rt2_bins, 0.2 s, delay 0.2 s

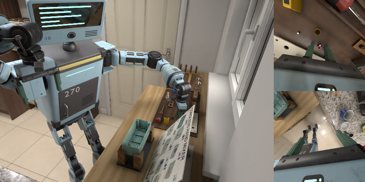R 328 -281 417, 0 0 -100, 0 -100 0, 110. L 533 424 20, 0 0 -100, -66 75 0, 32. Base. Camera 945 -491 760, -56 66 -50, 76 65 2

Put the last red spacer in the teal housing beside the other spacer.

0 128 128 128 128 128 128 0 128 128 128 128 128 128 255 128 128 128
